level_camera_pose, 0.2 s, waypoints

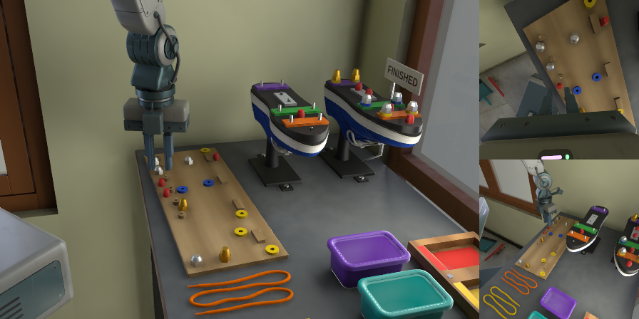R -137 412 811, 1 100 1, 100 -1 -4, 21. Base. Camera 1229, 1 44 90, 100 -3 0
R466603453501600501600499496021 B500500500

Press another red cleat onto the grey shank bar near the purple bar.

R466604453501600501600499496021
